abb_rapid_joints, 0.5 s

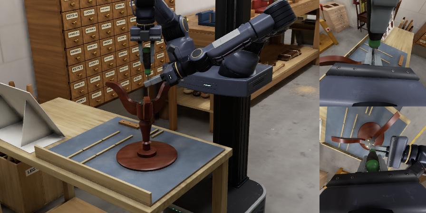R joints -18 53 28 56 -38 90 -169, 541 23 422, 0 -1 -100, -54 84 0, 29. L joints 35 51 47 108 42 10 -117, 541 22 327, 42 -80 -42, -89 -47 0, 5. Torso joints 577. Base. Camera 1725 1027 848, -72 -58 -37, -62 79 -3
T_ROB_R: MoveAbsJ [-18.3,52.6,28.0,56.4,-37.6,89.8,-168.9], vmax, fine, tool0;
T_ROB_R: g_MoveTo 28.8;
T_ROB_L: MoveAbsJ [34.8,51.4,47.3,107.6,42.4,10.1,-116.9], vmax, fine, tool0;
T_ROB_L: g_MoveTo 5.0;
Set_torso [577.3];
Set_base [0.0,0.0,0.0];

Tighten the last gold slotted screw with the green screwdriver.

T_ROB_R: MoveAbsJ [-21.8,51.4,19.6,56.3,-31.1,87.9,-124.5], vmax, fine, tool0;
T_ROB_R: g_MoveTo 0.8;
T_ROB_L: MoveAbsJ [34.6,51.4,47.0,107.3,42.4,10.3,-116.8], vmax, fine, tool0;
T_ROB_L: g_MoveTo 16.0;
Set_base [0.2,0.1,0.0];
